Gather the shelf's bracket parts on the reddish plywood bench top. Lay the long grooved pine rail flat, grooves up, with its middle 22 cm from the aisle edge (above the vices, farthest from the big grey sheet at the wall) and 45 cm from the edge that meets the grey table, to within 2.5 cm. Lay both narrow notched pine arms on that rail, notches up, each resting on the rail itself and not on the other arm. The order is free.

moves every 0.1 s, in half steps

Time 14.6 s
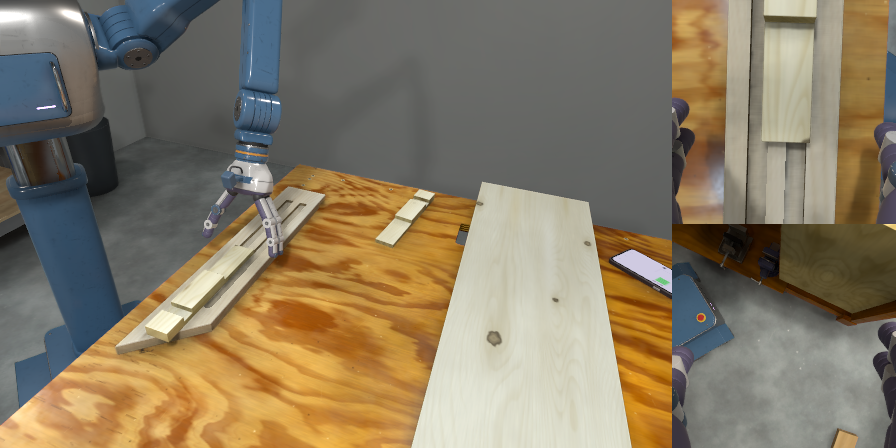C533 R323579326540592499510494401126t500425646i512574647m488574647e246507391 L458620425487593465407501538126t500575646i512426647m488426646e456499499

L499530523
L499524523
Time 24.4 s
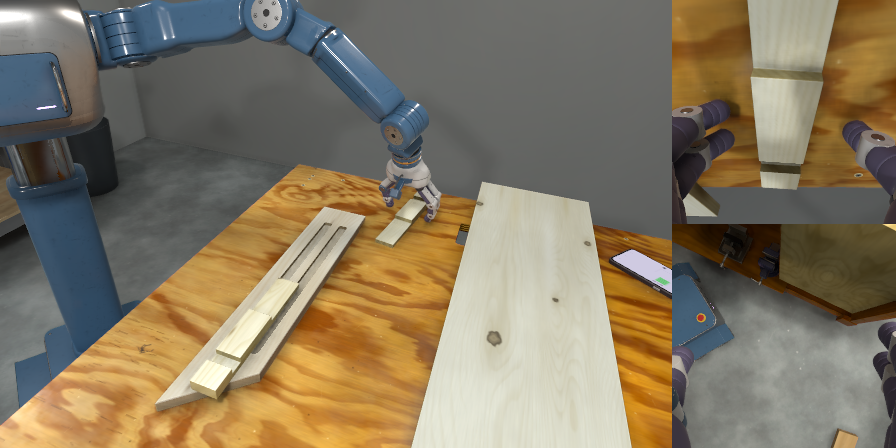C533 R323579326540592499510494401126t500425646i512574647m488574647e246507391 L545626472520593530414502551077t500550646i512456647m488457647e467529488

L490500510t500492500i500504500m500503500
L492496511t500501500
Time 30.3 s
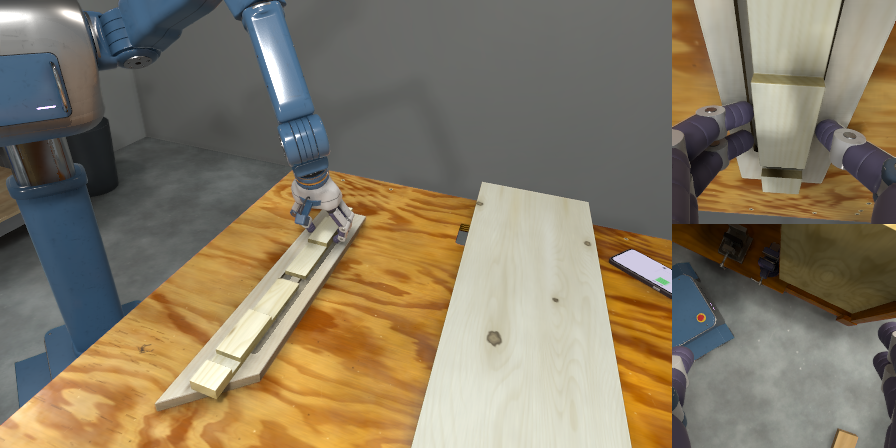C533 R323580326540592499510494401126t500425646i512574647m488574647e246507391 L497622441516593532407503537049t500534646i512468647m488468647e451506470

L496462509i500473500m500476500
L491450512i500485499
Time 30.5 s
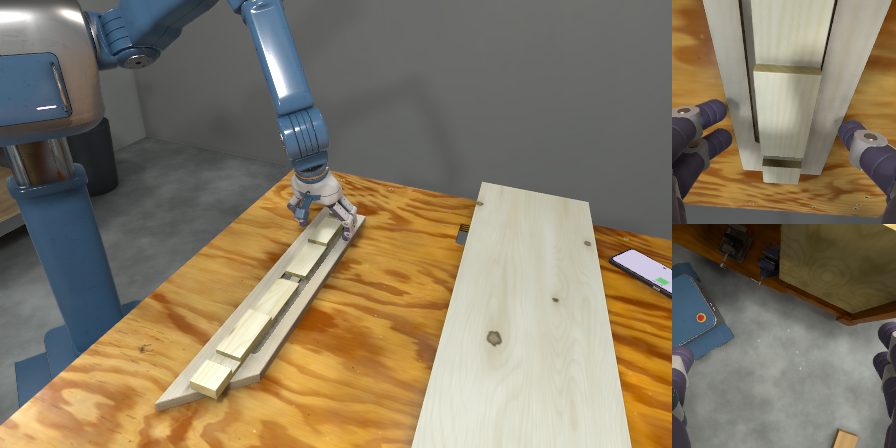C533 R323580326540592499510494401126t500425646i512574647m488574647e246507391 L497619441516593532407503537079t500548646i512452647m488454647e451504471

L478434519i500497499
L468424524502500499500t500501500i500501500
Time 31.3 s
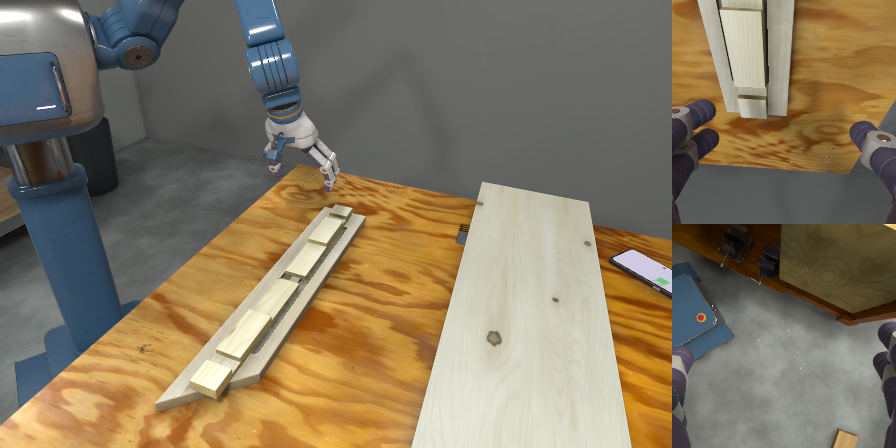C533 R323579326540592499510494401126t500425646i512574647m488574647e246507391 L485595447517593532408504538095t500557646i512444647m488444647e443487486

hold
hold
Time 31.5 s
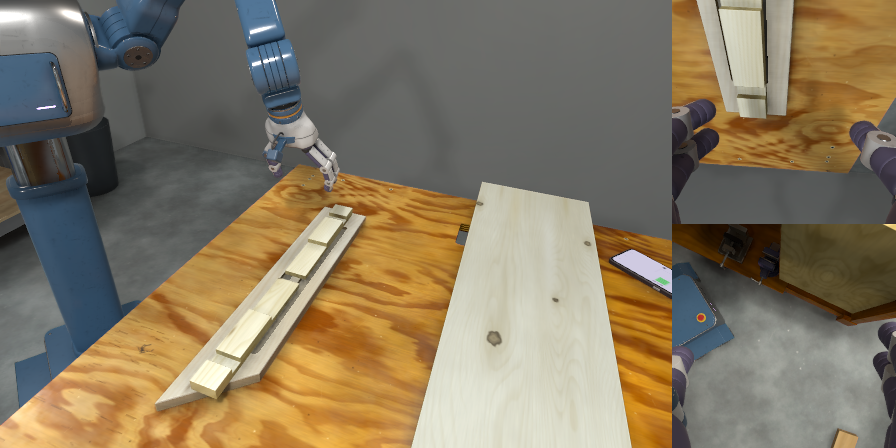C533 R323580326540592499510494401126t500425646i512574647m488574647e246507391 L485595447516593532408503538095t500557646i512444647m488444647e443487486

hold
hold
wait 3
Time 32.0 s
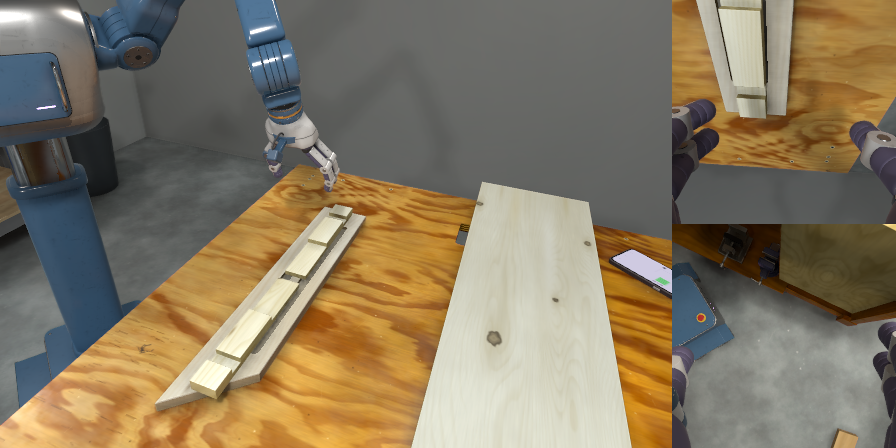C533 R323580326540592499510494401126t500425646i512574647m488574647e246507391 L485595447516593532407503538095t500557646i512444647m488444647e443487486

L499498510
hold
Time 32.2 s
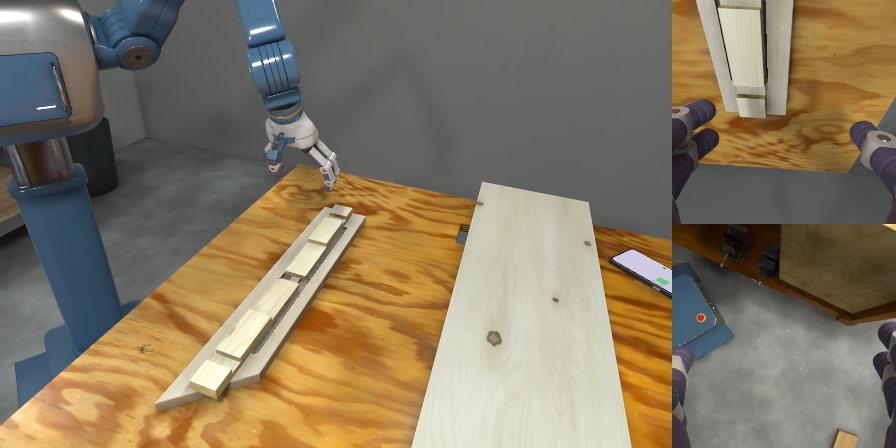C533 R323580326540592499510494401126t500425646i512574647m488574647e246507391 L485596447516593532407503538095t500557646i512444647m488444647e443487486

hold
hold
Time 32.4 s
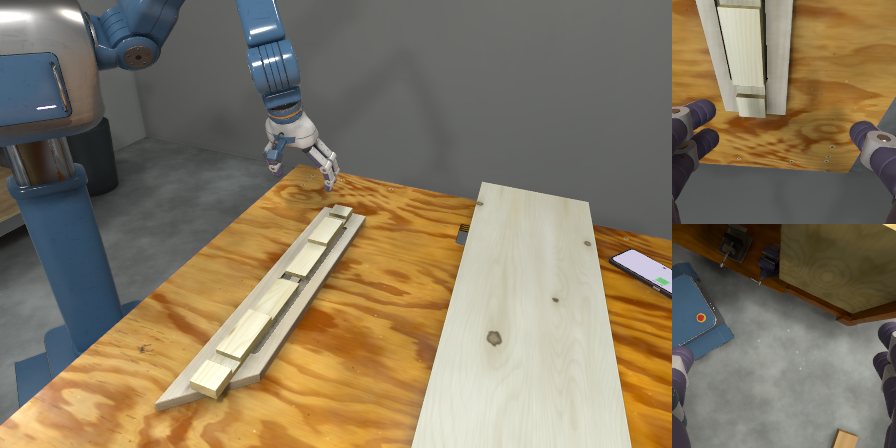C533 R323579326540592499510494401126t500425646i512574647m488574647e246507391 L485596447516593532407503538095t500557646i512444647m488444647e443487487

hold
hold
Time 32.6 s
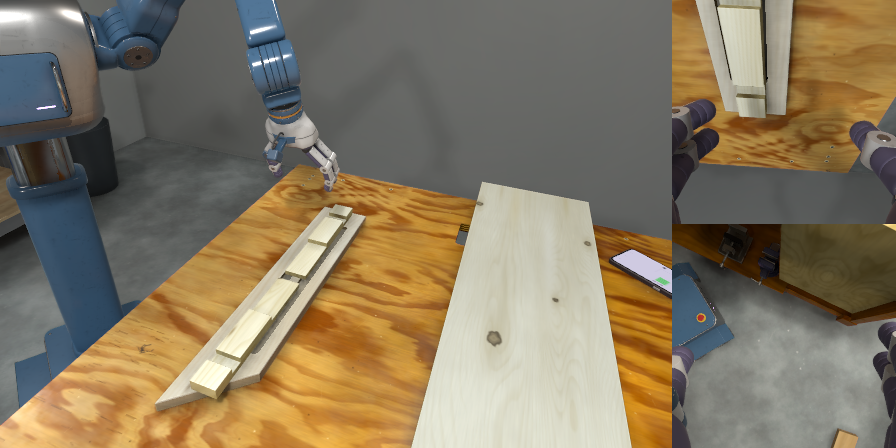C533 R323580326540592499510494401126t500425646i512574647m488574647e246507391 L485596447516593532407503538095t500557646i512444647m488444647e443487487

hold
hold
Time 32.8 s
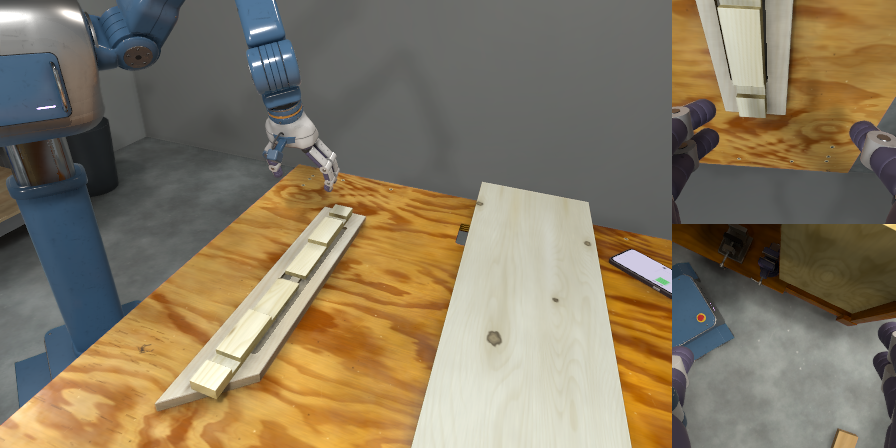C533 R323580326540592499510494401126t500425646i512574647m488574647e246507391 L485596447516593532407503538095t500557646i512444647m488444647e443487487

hold
hold
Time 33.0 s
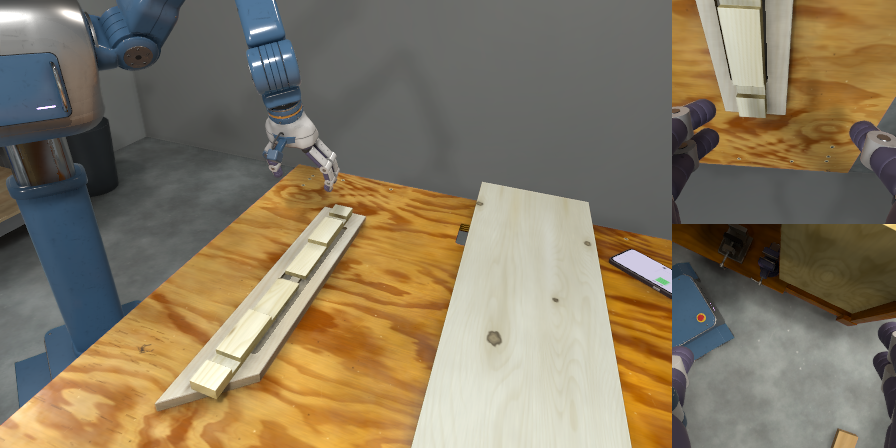C533 R323580326540592499510494401126t500425646i512574647m488574647e246507391 L485596447516593532407503538095t500557646i512444647m488444647e443487487

done
